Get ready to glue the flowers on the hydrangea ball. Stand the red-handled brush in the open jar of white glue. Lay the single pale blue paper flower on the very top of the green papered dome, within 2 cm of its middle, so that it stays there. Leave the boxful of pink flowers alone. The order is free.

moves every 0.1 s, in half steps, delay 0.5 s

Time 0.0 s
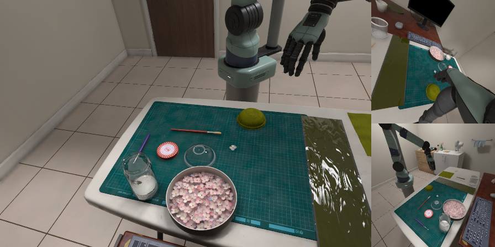C541 R578589407504600498426501432096t515488623i521606624m504606625r487607622l472604602e552487499

hold
Rm500498500
Ri498500500m500481499r500489501l500498501
Ri496500500m500456485r500458494l502476507
Ri495500500m502444462r502436467l506446496
Rm502457456r503448447l507438468
Ri498500500m502481468r502475456l504461454
Rl502488462
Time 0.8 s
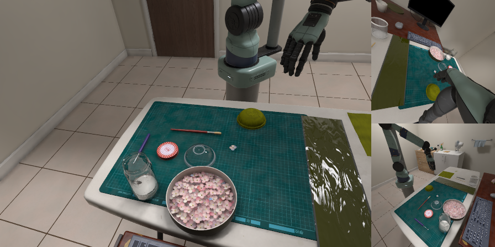C541 R578589407504600498426501432096t515488623i521606624m504605625r487606622l472604602e552487499

Rm500499494
Rt500501500i499499500m500500495r500501495l501500494
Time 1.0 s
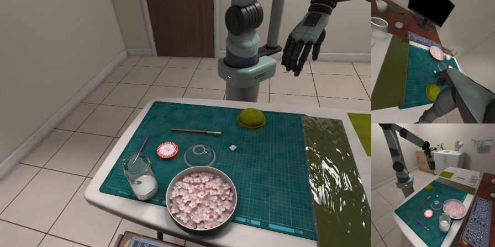C541 R578589407504600498426501432087t515488623i518605624m504574618r487579621l473590608e552487499

R499510496501500497500t500511501i499489501
R496524489502500493500t500512501
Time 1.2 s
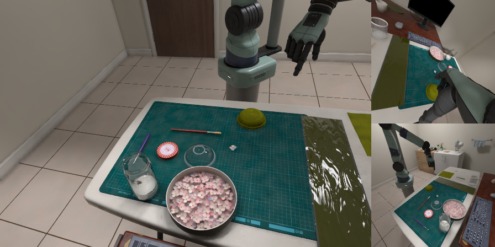C541 R578589407504600498426501432072t515488623i516604624m506544582r490540575l478538578e552487499

R492550475504498486500t500514499i500485496
R485576461507498477500t500512494i500487489
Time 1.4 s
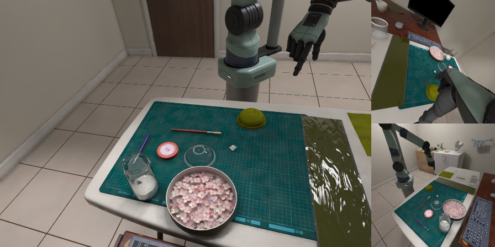C541 R578589407504600498426501432072t515488623i516605624m506544579r490539571l478539563e552487499

R475596449505498471500t500513486i501486483
R466606442504500467500t500511485i501489487
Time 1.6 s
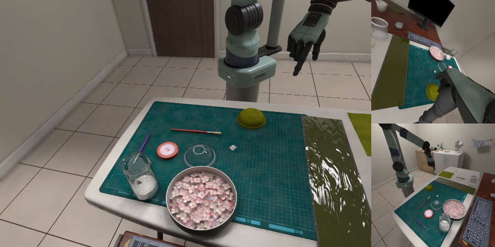C541 R578589407504600498426501432067t515491624i515602625m506544575r490540568l479539560e552487498

R454606439497504465500t501511488i502490493
R444602439493506466500t501507496i500501500
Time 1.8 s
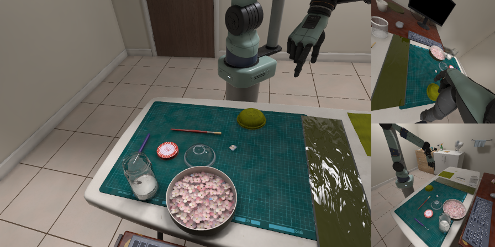C541 R578591406506600498426503432056t515498624i515595625m506544574r490540567l479539560e552487498

R429594439485508469500t500504498i500499499m500500498r500500498l500501499
R419586441480510471500t500505499i500496500m501500500r500500499l500501500
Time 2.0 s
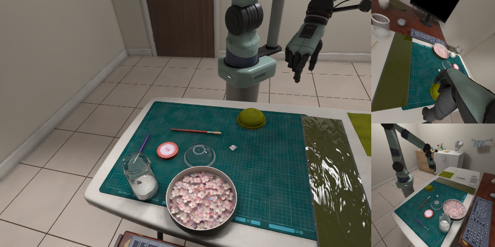C541 R577599402514599501428511432039t515509618i515582615m506544574r490540567l479539560e555487492

R408578445477512476500i501494499
R399568450472514480500t501503499m500500501l500500501
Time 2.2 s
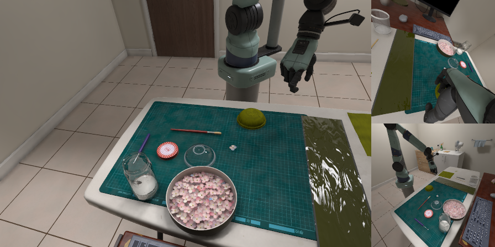C541 R575606399521598501429516432031t516514610i516577608m506544574r490540567l479539560e556488488

R390558457470516487500
R382548464468516492500
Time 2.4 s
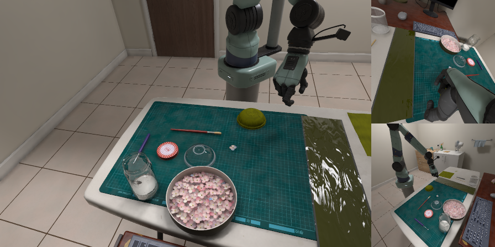C541 R570615392532595498429522433026t516519608i516576609m506544574r490540566l479539559e558490477

R377538472467516496500t500497500i500499500
R370528478467516503500t500500499i501496499m500500498r500500498l501500498
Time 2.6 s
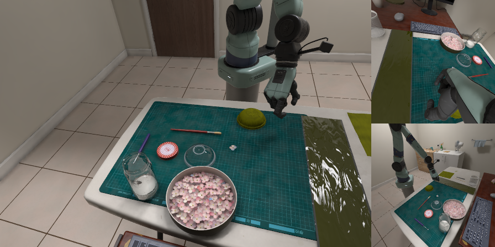C541 R563622388539592491429524434021t516522607i517572608m507544574r490540566l479540559e559492470

R375522487468516506500t500499500i500499500m500500499r501500500l501500500
R384516495470514510500t500503499i500497499m500500498r500500498l500500498
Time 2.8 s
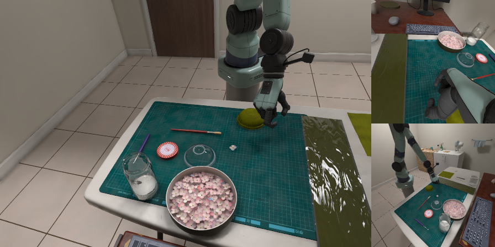C541 R557626385542590485428523435019t517523606i517571608m506544574r490540566l479540559e560494466

R405510500476512510500t500501501i499502501m500500501r500500501l500500501
R429506503482508508500
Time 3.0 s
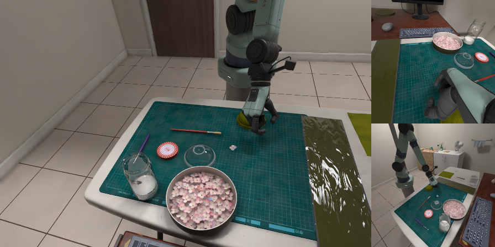C541 R548630382543587476425519436019t517523606i517570608m506544574r490540566l478539560e565498459

R456502502489506506500
Ri500501500m500500501
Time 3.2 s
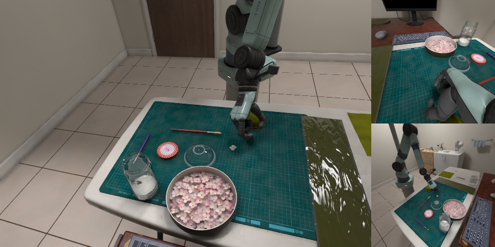C541 R538632380542585467423514438019t517522606i517568607m506544573r490540565l479539559e569503452

hold
hold
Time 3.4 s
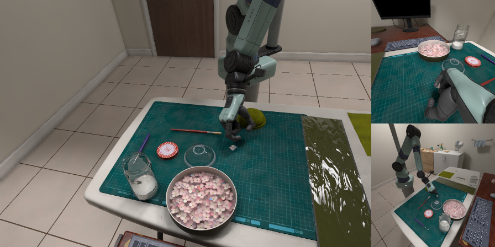C541 R528633379538583459420507440018t517523606i517568607m506544573r490540565l479539558e570508446

hold
R499500498
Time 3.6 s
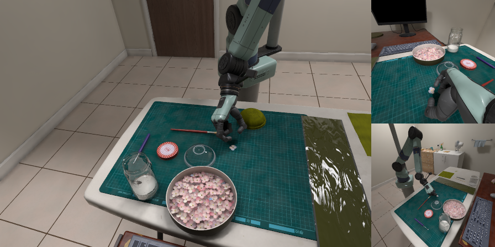C541 R523634379535581454419502441018t517524607i517570608m506544574r490540566l479539559e570511442

R502504493506500506500
R504510486515500512500
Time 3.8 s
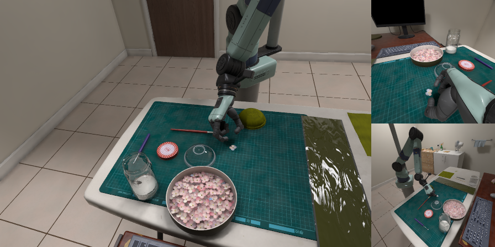C541 R521634379534581452418500442019t517524607i517570608m506544574r490540566l479539559e570512440

R506516479525500519500
R506522475533500523500
R507526477536500526500
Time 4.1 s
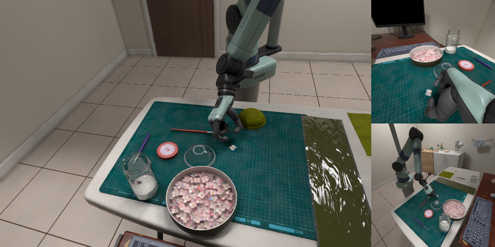C541 R521634379534581452418500442019t517524607i517570608m506544574r490540566l479539559e570512440

R506528481536500526500
R504526486531500523500
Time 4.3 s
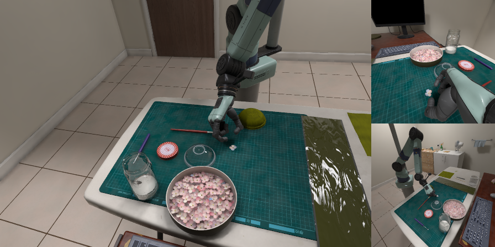C541 R521634378532583454418500442019t517524607i517570608m506544574r490540566l479539559e572513440

R503522491525500519500
R501516496
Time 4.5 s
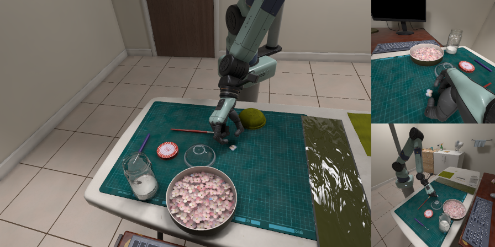C541 R521636377529587459418500442019t517524607i517570608m506544574r490540566l479539559e573513440

R501512497
R500508500
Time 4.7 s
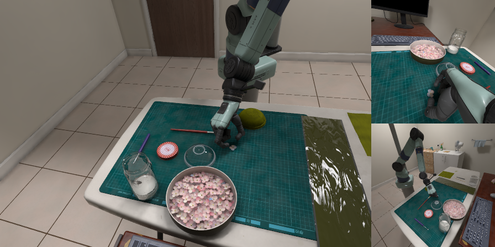C541 R521638376522592468418500442019t517524607i517570608m506544574r490540566l479539559e575513441

hold
hold
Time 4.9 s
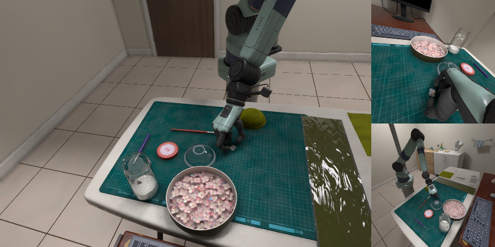C541 R521641375515596478418500442019t517524607i517570608m506544574r490540566l479539559e578515440

Rt501505500i501495500
hold
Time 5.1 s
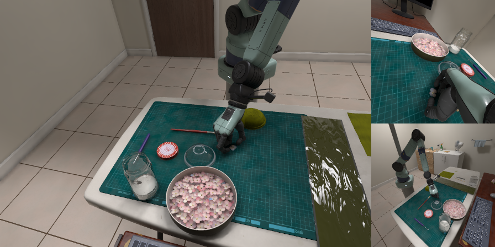C541 R521642375513597481418500442019t517524607i517570608m506544574r490540566l479539559e579516440

Ri500495500
Ri500495500
Ri500495500
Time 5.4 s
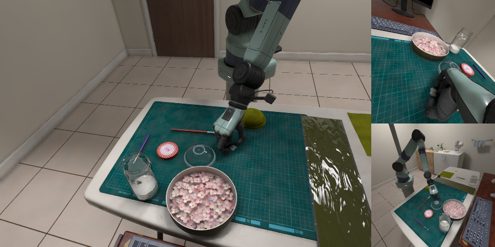C541 R521642375513597482418500442019t517524606i517570608m506544574r490540566l479539559e579516440

Rt499498500i500495500
Rt499497500i501495500
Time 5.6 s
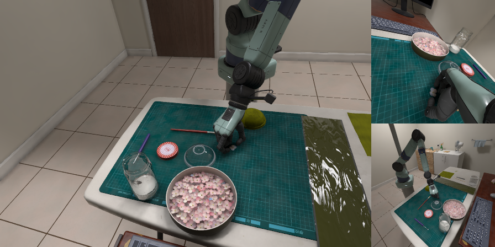C541 R521642375513597482418500442016t517525606i517568608m506544574r490540566l479539559e579516440

Rt499500500i500499500
Rt500504500i500499499m500500498r500500499l500500499
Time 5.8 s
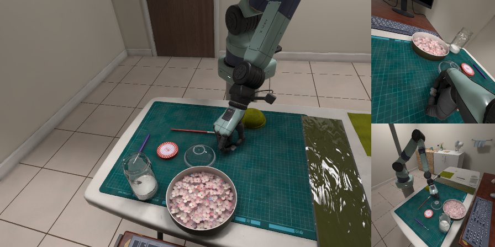C541 R521642375513597482418500442012t518527606i518565608m506544574r490540566l479539559e579516440

Rm500500497r500500497l500500497
Ri500498499m500500497
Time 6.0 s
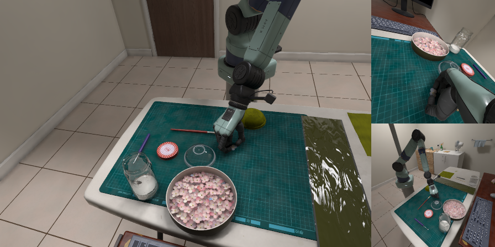C541 R521642375513597482418500442010t518528606i518562608m506544574r490540566l479539559e579516440

Rm500500497r500500497
Rm500500497r500500497l501501498
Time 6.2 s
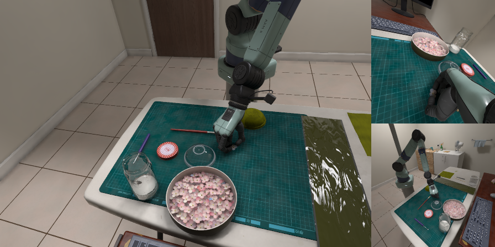C541 R521642374513597482418500442011t517526606i518560608m506544574r490540566l479539559e579516439

hold
Rm500500497r500501498l500501498
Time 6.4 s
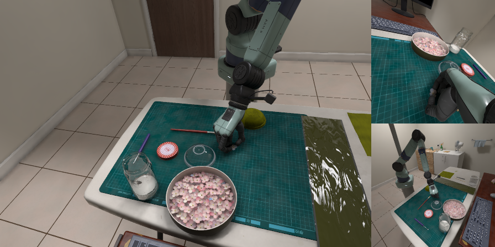C541 R521642375513597482418500442009t518529606i518562608m506544573r490540565l478539558e579516440

hold
hold
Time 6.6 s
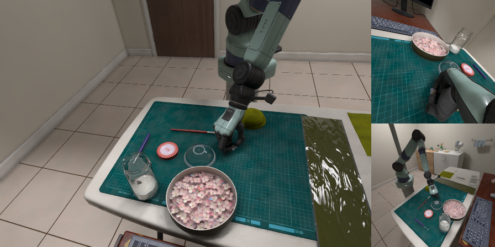C541 R521642375513597481418500442009t518529606i518562608m506544571r490540563l478540557e579516440

R500496500r500501499l500500499
R500490500
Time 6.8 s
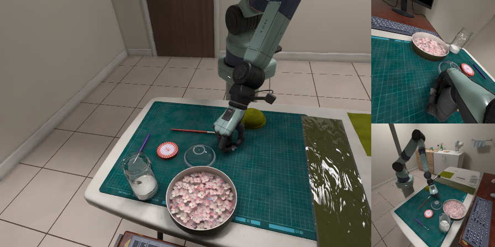C541 R521642375513597481418500442009t518530606i518562608m506544568r490540561l479541555e579516440

R501478502
R504466507499496498500
R514446523493488492500t500500499
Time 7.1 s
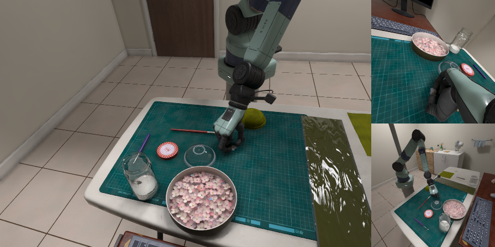C541 R521642375513597481418500442009t518530606i518562608m506544567r490541560l478541554e579516440

R527432544489480487500r500500501l501500501e452424577
R545430571484472482500m500500501
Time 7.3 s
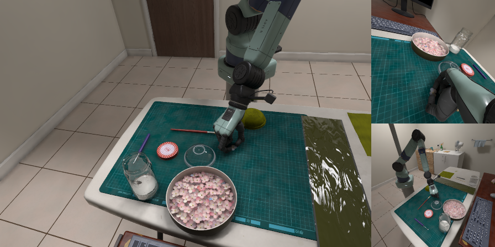C541 R521642375513597481418500442008t518530606i518561607m506544567r490541560l478541554e579516440

R558440592483468480500
R568460608483468480500
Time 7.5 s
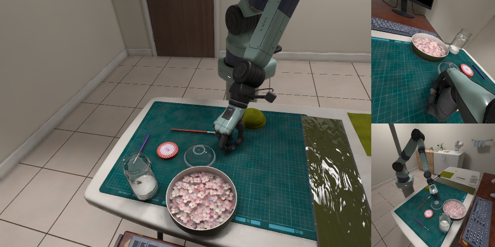C541 R522639375513597482418500442008t518530606i518561608m506544567r490542559l478541554e578514442

R572476613483468480500e475456576
R570492607483466480500e479474545
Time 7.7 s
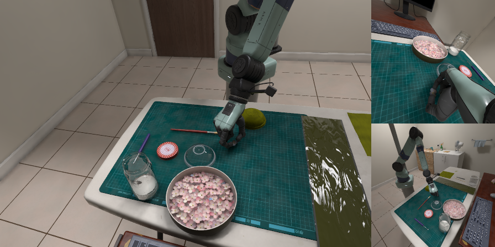C541 R523634377517596480421501439008t518529606i518561608m506544567r490542559l478541554e575508447

R561502593483468480500
R546508569485472482500t500501499
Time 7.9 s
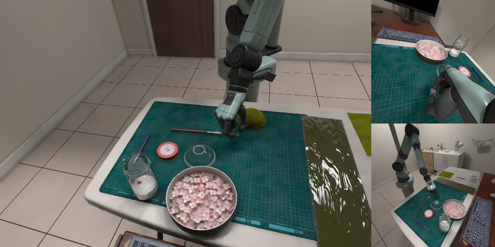C541 R528629384523594477427501432008t518529606i518561608m506544568r490542560l479541555e571502455

R531508549489478485500t500502499m500500499r500500499
R518506528492486490500l500500499
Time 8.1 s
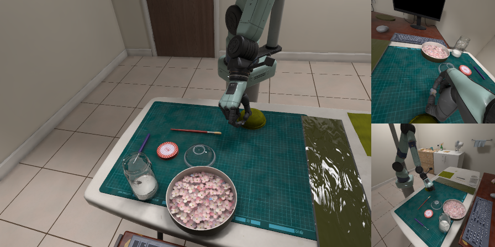C541 R534626392530592475433501426008t518529606i518561608m506544568r490542560l479541555e569498462

Rt499501500i500498499
hold
